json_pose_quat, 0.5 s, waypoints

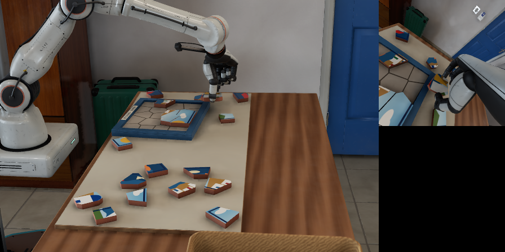R 683 210 69, 1 0 -100, 7 100 0, 35, tips 21 28 164, 21 105 165, 9 64 89, -14 60 79, -31 59 72. Base. Camera 847 -1635 697, -13 92 -37, 99 12 -3
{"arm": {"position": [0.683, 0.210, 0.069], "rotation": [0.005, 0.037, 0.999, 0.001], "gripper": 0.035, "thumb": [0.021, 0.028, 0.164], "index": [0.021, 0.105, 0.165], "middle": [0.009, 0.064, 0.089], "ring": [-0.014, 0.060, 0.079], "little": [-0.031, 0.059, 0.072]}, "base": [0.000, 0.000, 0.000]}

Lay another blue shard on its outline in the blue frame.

{"arm": {"position": [0.526, 0.091, 0.068], "rotation": [-0.002, 0.065, 0.998, -0.002], "gripper": 0.019, "thumb": [0.022, 0.045, 0.160], "index": [0.024, 0.088, 0.160], "middle": [0.009, 0.064, 0.090], "ring": [-0.014, 0.061, 0.079]}}
